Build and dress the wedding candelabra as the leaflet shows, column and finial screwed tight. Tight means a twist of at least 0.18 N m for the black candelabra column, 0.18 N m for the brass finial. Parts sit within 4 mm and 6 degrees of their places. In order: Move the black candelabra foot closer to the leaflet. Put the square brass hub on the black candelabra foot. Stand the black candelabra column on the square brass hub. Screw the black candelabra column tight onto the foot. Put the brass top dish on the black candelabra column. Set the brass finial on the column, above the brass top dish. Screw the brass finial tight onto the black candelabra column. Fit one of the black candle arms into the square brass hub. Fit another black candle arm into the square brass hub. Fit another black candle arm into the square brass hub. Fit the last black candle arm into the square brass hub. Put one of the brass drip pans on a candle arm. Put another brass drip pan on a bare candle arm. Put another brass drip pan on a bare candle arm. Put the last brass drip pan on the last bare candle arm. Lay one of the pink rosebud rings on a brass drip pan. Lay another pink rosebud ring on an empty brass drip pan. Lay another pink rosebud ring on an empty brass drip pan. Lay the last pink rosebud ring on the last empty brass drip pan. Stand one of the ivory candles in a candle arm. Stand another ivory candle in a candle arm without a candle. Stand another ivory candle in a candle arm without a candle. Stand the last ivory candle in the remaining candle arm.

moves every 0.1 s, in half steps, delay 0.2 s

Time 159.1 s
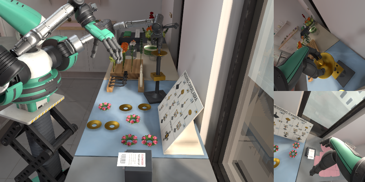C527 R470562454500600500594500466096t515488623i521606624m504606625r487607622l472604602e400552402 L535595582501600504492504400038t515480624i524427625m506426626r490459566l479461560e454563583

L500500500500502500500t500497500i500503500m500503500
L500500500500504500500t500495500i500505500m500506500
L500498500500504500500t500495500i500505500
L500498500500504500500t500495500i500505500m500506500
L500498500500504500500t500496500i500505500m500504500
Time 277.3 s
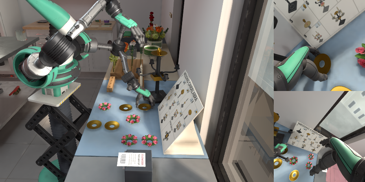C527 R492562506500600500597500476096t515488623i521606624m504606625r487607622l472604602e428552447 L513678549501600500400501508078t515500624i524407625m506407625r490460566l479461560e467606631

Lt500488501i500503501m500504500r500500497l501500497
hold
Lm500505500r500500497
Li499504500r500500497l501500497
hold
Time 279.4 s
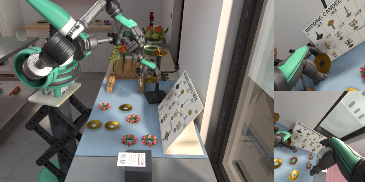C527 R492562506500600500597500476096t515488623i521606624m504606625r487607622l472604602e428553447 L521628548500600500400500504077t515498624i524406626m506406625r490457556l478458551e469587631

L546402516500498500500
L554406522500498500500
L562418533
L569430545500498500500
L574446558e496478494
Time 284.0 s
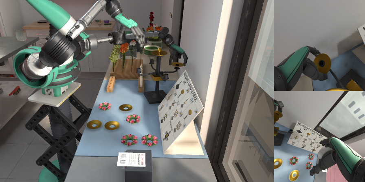C527 R492562506500600500597500476096t515488623i521606624m504606625r487607622l472604602e428552447 L568620591498600500400498500077t515499625i524406626m506407625r490457556l478458551e470587630

L499520502e498502504
L500512500e499498502
hold
L498500499
hold
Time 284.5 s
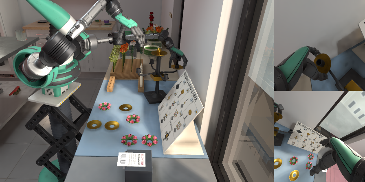C527 R492562506500600500597500476096t515488623i521606624m504606625r487607622l472604602e428553447 L568625592499600500400499500077t516498625i524406626m506407625r490457556l478458551e469588631

Lt500493500i500504500m500504500
Lt500498500i500501500m500501500
Lt500501500i500499500m500499500
Lt500501500i500498500m500498500
Lt500502500i500498500m500498500
Lt500502500i500497500m500497500
Lt500506500i500494500m500494500r500501501l500501501
Lt500507500m500494500r500501502l500500503
Lr500502506l500501504
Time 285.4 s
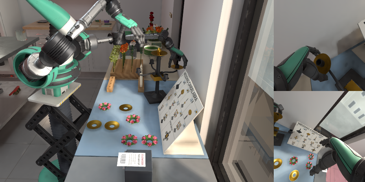C527 R492562506500600500597500476096t515488623i521606624m504606625r487607622l472604602e428553447 L568625591498600500400498500086t515503624i524401626m506402625r490457556l478458551e469588631

Lm500498500r500501504l501503504
Ll501502505
Lr500502503
Li500499500r500502503
Lr500501503l500500502
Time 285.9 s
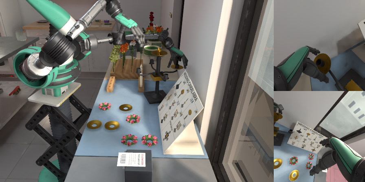C527 R492562506500600500597500476096t515488623i521606624m504606625r487607622l472604602e428553447 L568625591498600500400498500095t515508624i524399626m506398625r490459561l479461558e469588631

Lr500500502
L500496500
L500482500r500499501
L499464502500502500500r500499501
L496440513500512500500r500499501
L489420523500522500500
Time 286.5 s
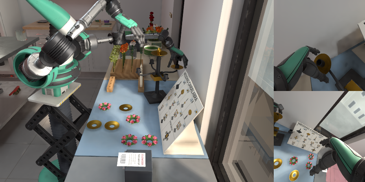C527 R492562506500600500597500476096t515488623i521606624m504606625r487607622l472604602e428553447 L568623591498600500400498500095t515508624i524398625m506398625r490460565l478461560e469586630

L476404526500528500500
L461400516500530500500
L444406501500530500500e481470526
L431418482500530500500e476476531
L420438463500528500500e476486531
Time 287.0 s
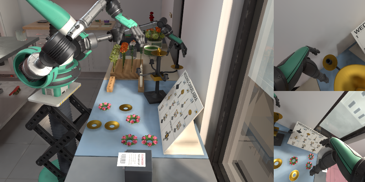C527 R492562506500600500597500476096t515488623i521606624m504606625r487607622l472604602e428553447 L563604596498600500402498518095t515508624i524398625m506398625r490460566l478461560e467582633

L415458445500526500500e478496527
L415480432500524500500e482500523
L419498425500524500500
L423512420499522502500
L427522417499522502500
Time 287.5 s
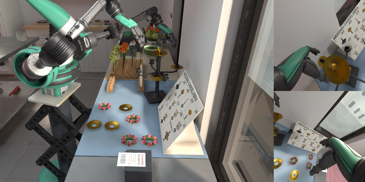C527 R492562506500600500597500476096t515488623i521606624m504606625r487607622l472604602e428553447 L544589585500600501409500542095t515508624i524398625m506398625r490460566l478461560e462578641

L430530416499520502500
L431536417499520502500
L433540418499518502500e508506493
L435544419499516502500e510506489
L437546420498516499500e511506487
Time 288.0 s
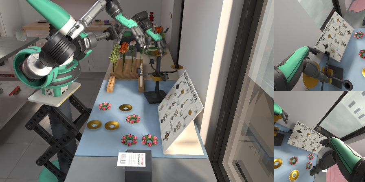C527 R492562506500600500597500476096t515488623i521606624m504606625r487607622l472604602e428553447 L523596562500600500420500560095t515508624i524398625m506398625r490460566l478461560e462581641

L438548423498514499500
L437552424500514500500
L436556426499512502500
L439556428499510502500
L439560428498510499500
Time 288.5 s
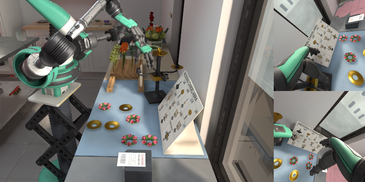C527 R492562506500600500597500476096t515488623i521606624m504606625r487607622l472604602e428552447 L508607544500600500428500569095t515508624i524398625m506398625r490460566l478461560e465583638

L439562430498510499500
L439566434500508500500e524514456
L440568437500506500500
L441570438498504499500
L442574441498504499500
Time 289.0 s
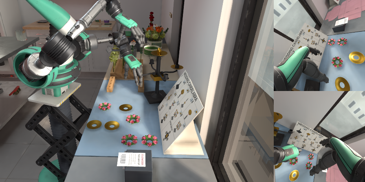C527 R492562506500600500597500476096t515488623i521606624m504606625r487607622l472604602e428552447 L492623525500600500434500575095t515508624i524398625m506398625r490460566l478461560e471587628

L445578444
L446580447
L447582449
L450586453e508542444
L454588457e502544445
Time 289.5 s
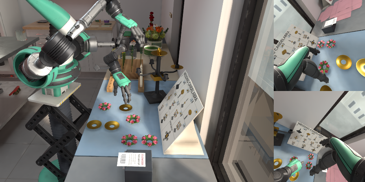C527 R492562506500600500597500476096t515488623i521606624m504606625r487607622l472604602e428552447 L476645509500600500436500577095t515508624i524398625m506398625r490460566l478461560e476598611

L461580465498498499500e498544454
L468566473
L483538485498498499500
hold
hold
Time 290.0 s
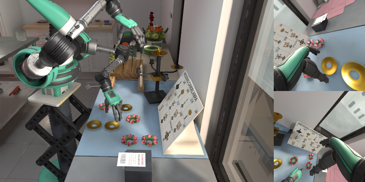C527 R492562506500600500597500476096t515488623i521606624m504606625r487607622l472604602e428552447 L466664500500600500436501577095t515508624i524398625m506398625r490460566l478461560e476607601

hold
hold
L503516499
L504532500
L504544502
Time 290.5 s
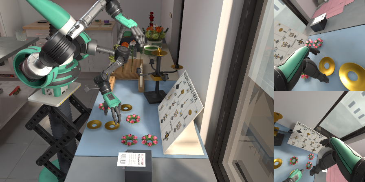C527 R492562506500600500597500476096t515488623i521606624m504606625r487607622l472604602e428552447 L466666499501600499435501576095t515508624i524398625m506398625r490460566l478461560e476609600

L502544501
L500542500
L500530500e497510496
L500516500
hold
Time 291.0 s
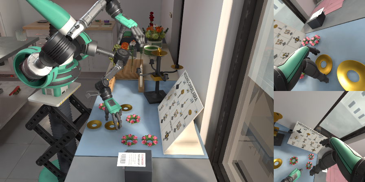C527 R492562506500600500597500476096t515488623i521606624m504606625r487607622l472604602e428552447 L466676499501600499436501576095t515508624i524398625m506398625r490460566l478461560e474613600

hold
Lm500499500
Lt500497500i500502500m500503500
Lt500491500i500507500m500509500
Lt500487500i500511500m500512500
Lt500488500i500511499m500512500
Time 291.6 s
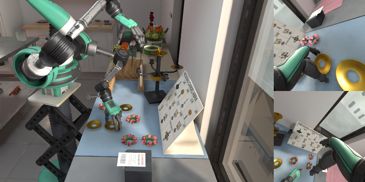C527 R492562506500600500597500476096t515488623i521606624m504606625r487607622l472604602e428553447 L466678499501600499436502576094t515508624i524399626m506399625r490460566l478461560e475614599

Lt500495501i500501500m500502501
Lt500491501i499502500m500503500r500500498l501500498
Lt500490501i499503501r500500497
Lt500489501i500505501m500504500l501499497
Lr500500497
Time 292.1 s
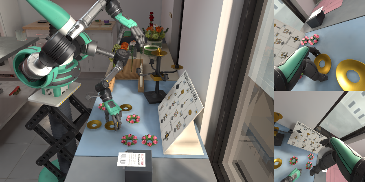C527 R492562506500600500597500476096t515488623i521606624m504606625r487607622l472604602e428553447 L466678499501600499436501576078t515501624i524407625m506407625r490460565l479461559e475614599

Lr500500497l501500497
hold
L500500500m500504500r500500497l500500498
L500488500l500500498
L501472503
L505448516r499499498l500499498
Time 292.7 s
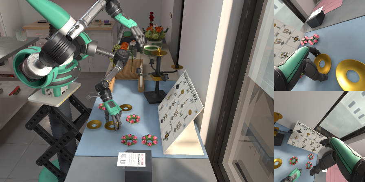C527 R492562506500600500597500476096t515488623i521606624m504606625r487607622l472604602e428553447 L466678499501600499436501576077t515500624i524407626m506408625r491460560l479461555e475613599

L512430535
L518418554500502500500e506446561
L522416564r500499499l500499499e499442575
L525416572500502500500e488444583
L527418576500502500500e478448590
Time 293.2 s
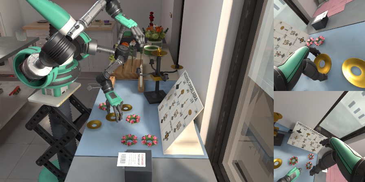C527 R492562506500600500597500476096t515488623i521606624m504606625r487607622l472604602e428553447 L469662507501600499436501577077t515499625i524407626m506408625r490459557l479459552e476603611

L527424580r500499499e469454591
L530428584e460458592
L530430584e451462592
L531432587
L531432587
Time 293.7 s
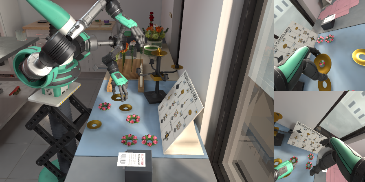C527 R492562506500600500597500476096t515488623i521606624m504606625r487607622l472604602e428553447 L476644525501600498436502577077t515499625i524407626m506408625r490458556l478459551e469593630

L530436588
L531438591
L533440592
L535442593
L535444593
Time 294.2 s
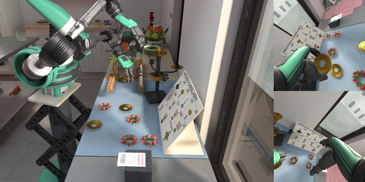C527 R492562506500600500597500476096t515488623i521606624m504606625r487607622l472604602e428553447 L484627548501600498436502577077t515499625i524407626m506408625r490458556l478459551e452588651

L534448595500498500500
L536452595
L539456597
L542460596502498501500
L546466596502496501500
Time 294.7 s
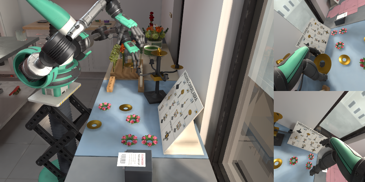C527 R492562506500600500597500476096t515488623i521606624m504606625r487607622l472604602e428553447 L494612575501600497436503576077t515499625i524407626m506408625r490458556l478459551e432587663

L551474596500496500500
L557482593t501491500i499505500r500499499
L563490589501496498500
L574502581
L582512574500496500500
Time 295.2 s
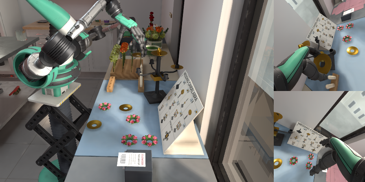C527 R492562506500600500597500476096t515488623i521606624m504606625r487607622l472604602e428553447 L505605597501600497434503575077t515499625i524407626m506408625r490458556l478459551e428587665

L590520562500494500500
L593526552
L586526538501496498500e551496478
L572522526501496498500e544492479
L543512512
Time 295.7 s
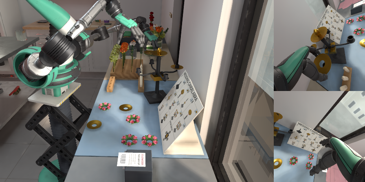C527 R492562506500600500597500476096t515488623i521606624m504606625r487607622l472604602e428553447 L526608616501600497431503572077t515500624i523407626m506408625r490457556l478459551e436587661

L514506503
hold
L498498499501498498500
L500498500
hold
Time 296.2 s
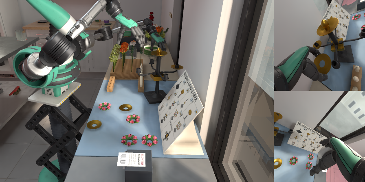C527 R492562506500600500597500476096t515488623i521606624m504606625r487607622l472604602e428552447 L536612620502600498430503571077t515500624i523407625m506408625r490457556l478459551e442586658

hold
hold
L483508494490500497500
L465518490480500495500
L453526491474500494500
L455526491475500492500
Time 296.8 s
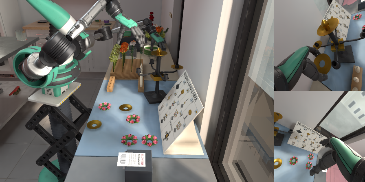C527 R492562506500600500597500476096t515488623i521606624m504606625r487607622l472604602e428552447 L536612619503600496429505571077t515500624i523407625m506408625r490457556l478459551e441587659

L471526495484500497500
L488524497
L500514496
L503506495
L501500494
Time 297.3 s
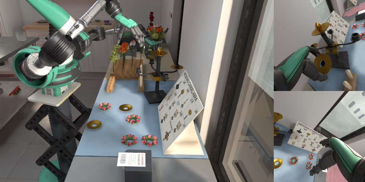C527 R491562507500600500597500476096t515488623i521606624m504606625r487607622l472604602e428552447 L527619617507598480430519568077t515500624i523407625m506408625r490457556l478459551e429588664

L501500494
L501500494510500503500
L502502492520500505500
L502502492526500506500
L503504495524500505500
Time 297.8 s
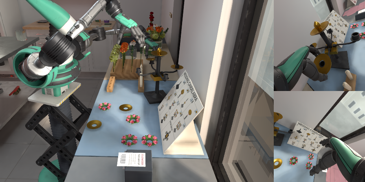C527 R492562507500600500597500476096t515488623i521606624m504606625r487607622l472604602e428552447 L527620615506599484430515569077t515500624i523407625m506408625r490457556l478459551e431588663

L502502496516500503500t499490501i501504501
hold
hold
hold
hold
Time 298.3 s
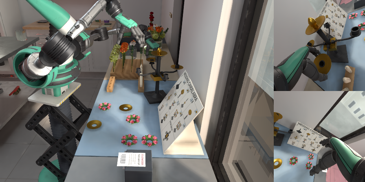C527 R492562506500600500597500476096t515488623i521606624m504606625r487607622l472604602e428552447 L528621615502600498429503571077t515500624i524407626m506408625r490457556l478459551e434588662

L500510500
L498520499t501491501i499505500m499505500
L498524499
L500522500
L500512500
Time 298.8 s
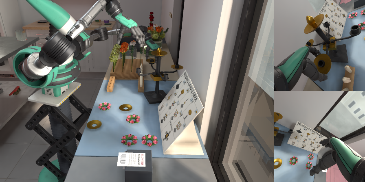C527 R492562506500600500597500476096t515488623i521606624m504606625r487607622l472604602e428552447 L528623615502600498429503571077t514500624i524407626m506408625r490457556l478459551e434588662

hold
hold
L500500500t501495500i500502500m500502500
Lt500501500i500501500m500501500
Li500499500m500499500
Lt500501500i500498500m500498500
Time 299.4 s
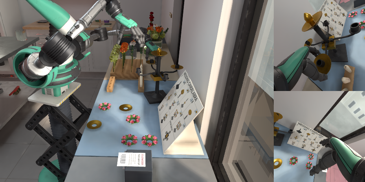C527 R492562506500600500597500476096t515488623i521606624m504606625r487607622l472604602e428552447 L528625615502600498429503571078t515500624i524407625m506408625r490457556l478459551e434589663

Lt500501500i500497500m500497500
Lt500503500i500497500m500497500
Lt500507500i500493500m500492500r500502504l500501502
Ll500502505
Lr500502507l500501504
hold
Lr500501504l501500502
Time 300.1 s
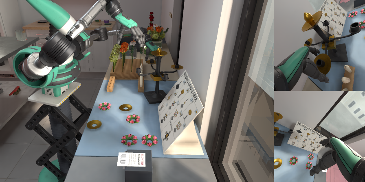C527 R492562506500600500597500476096t515488623i521606624m504606625r487607622l472604602e428552447 L528625615502600498429503571095t515509624i524398625m506399625r490459559l478460554e434589663

hold
Lr500500502l500500502
Lr500500502l500500502
hold
L497490501
L496474500l500501501
L478460496500498500500
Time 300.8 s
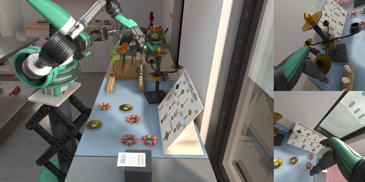C527 R492562506500600500597500476096t515488623i521606624m504606625r487607622l472604602e428552447 L528625615502600498429503571096t515509624i524398625m506398625r490460566l478460559e434588663

L445452489500494500500m501499500
L419448478500490500500
L408446464502488501500
L413446446501490503500e465502512
L422450428499490502500e487502503
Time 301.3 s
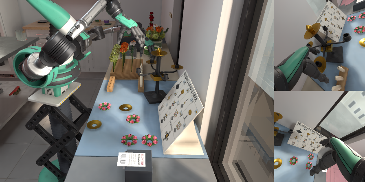C527 R492562506500600500597500476096t515488623i521606624m504606625r487607622l472604602e428552447 L513613610503600498425503566096t515509624i524398625m507397625r490460566l478461559e424587666

L435458415499490502500e510500498
L446466402501492503500
L455474396501492503500
L462482390500492500500
L466492388500494500500
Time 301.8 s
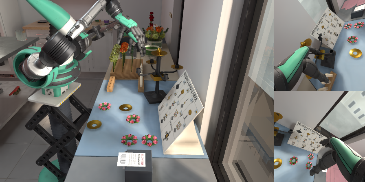C527 R492562506500600500597500476096t515488623i521606624m504606625r487607622l472604602e428553447 L497603588502600499420502560096t515509624i524398625m507397625r490460566l478461559e428586664

L469502387499494502500e584482456
Re498496499 L468514388499494502500e583478449
L467522390e582482442
L463534393500496500500e581488435
L463542397498496499500e575492430
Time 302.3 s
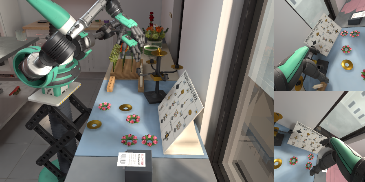C527 R492562506500600500597500476096t515488623i521606624m504606625r487607622l472604602e428552447 L489603562501600499417502556096t515509624i524398625m507397625r490460566l478461559e446583656

L458550404498496499500e568494424
L455558411e562500423
L450564415499498502500
L447570421
L444574428
